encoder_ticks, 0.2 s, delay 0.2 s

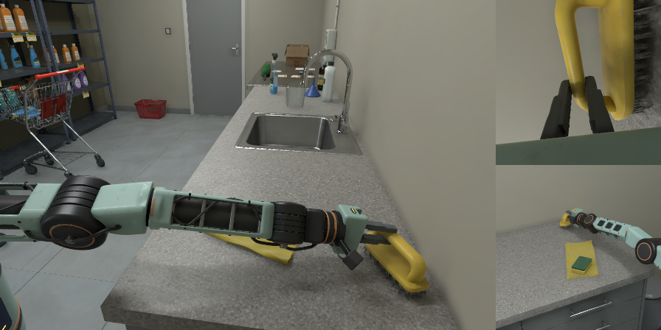R joints -8 84 19 18 36 -4 34, 1021 195 74, 97 19 -16, -15 -6 -99, 17. Torso joints 88. Camera 797 -339 464, -14 89 -43, 99 15 0
1953,3006,2261,2254,2459,2004,2430,17,88

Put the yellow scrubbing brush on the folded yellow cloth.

1979,2992,2338,2306,2375,1975,2441,9,88
